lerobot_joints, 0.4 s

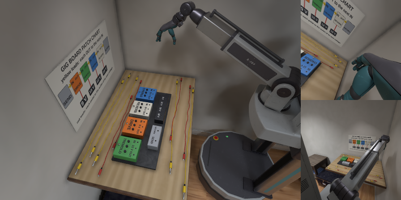R joints 17 112 155 10 -76 -16, 726 -153 363, 0 0 -100, 100 0 0, 91, tips 15 -10 122, 19 103 119, 4 89 123, -13 94 122, -28 97 101. Torso joints 618. Base. Camera 463 849 902, 24 -65 -72, -94 -34 -1
{"j1.pos": 16.5, "j2.pos": 111.7, "j3.pos": 154.9, "j4.pos": 10.2, "j5.pos": -76.1, "j6.pos": -15.8, "grip.pos": 98, "thumb_x.pos": 14.9, "thumb_y.pos": -10.1, "thumb_z.pos": 121.9, "index_x.pos": 19.4, "index_y.pos": 103.4, "index_z.pos": 118.9, "middle_x.pos": 3.8, "middle_y.pos": 88.6, "middle_z.pos": 123.5, "ring_x.pos": -12.7, "ring_y.pos": 94.4, "ring_z.pos": 122.1, "little_x.pos": -28.3, "little_y.pos": 96.8, "little_z.pos": 100.9, "t1.pos": 617.7, "forward.pos": 0.0, "left.pos": 0.0, "turn_left.pos": 0.0}

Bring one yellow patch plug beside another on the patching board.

{"j1.pos": 16.5, "j2.pos": 111.7, "j3.pos": 155.0, "j4.pos": 10.2, "j5.pos": -76.1, "j6.pos": -15.8, "grip.pos": 70, "thumb_x.pos": 14.8, "thumb_y.pos": -9.7, "thumb_z.pos": 122.0, "index_x.pos": 15.9, "index_y.pos": 103.4, "index_z.pos": 119.0, "middle_x.pos": 6.3, "middle_y.pos": 37.0, "middle_z.pos": 87.7, "ring_x.pos": -8.6, "ring_y.pos": 31.2, "ring_z.pos": 79.6, "little_x.pos": -18.4, "little_y.pos": 33.1, "little_z.pos": 73.2, "t1.pos": 617.7, "forward.pos": 0.0, "left.pos": 0.0, "turn_left.pos": 0.0}
